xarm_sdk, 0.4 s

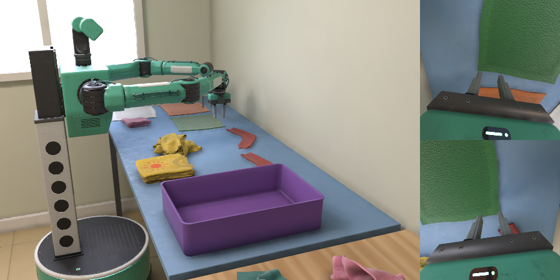R 719 41 61, -1 0 -100, 100 -5 -1, 35. L 724 258 64, 0 0 -100, -100 5 0, 37. Base. Camera -53 -2063 740, 30 89 -34, 94 -33 -2
right.set_servo_cartesian([719.4, 40.7, 61.4, -179.5, 0.2, 87.1])
right.set_gripper_position(272)
left.set_servo_cartesian([723.9, 258.5, 63.6, 180.0, -0.1, -92.9])
left.set_gripper_position(283)
base.move(0.0, 0.0, 0.0)

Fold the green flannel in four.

right.set_servo_cartesian([721.2, 44.1, 58.1, -179.7, 0.1, 87.1])
left.set_servo_cartesian([732.8, 259.0, 59.3, 180.0, 0.1, -92.7])
base.move(-0.1, 0.0, 0.0)
